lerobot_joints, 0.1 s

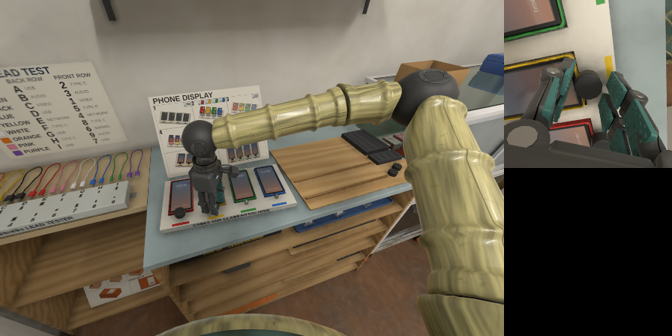R joints 108 18 79 117 -77 -78 -160, 541 123 903, 0 0 -100, -97 24 0, 41. Torso joints 532. Base. Camera 135 0 1389, 76 0 -65, 1 -100 0
{"j1.pos": 107.5, "j2.pos": 18.2, "j3.pos": 79.3, "j4.pos": 117.0, "j5.pos": -77.2, "j6.pos": -78.1, "j7.pos": -160.1, "grip.pos": 37, "t1.pos": 531.6, "forward.pos": 0.0, "left.pos": 0.0, "turn_left.pos": 0.0}

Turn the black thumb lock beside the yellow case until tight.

{"j1.pos": 107.6, "j2.pos": 18.2, "j3.pos": 79.2, "j4.pos": 117.1, "j5.pos": -77.2, "j6.pos": -78.0, "j7.pos": -160.1, "grip.pos": 22, "t1.pos": 531.7, "forward.pos": -0.2, "left.pos": 0.1, "turn_left.pos": 0.0}
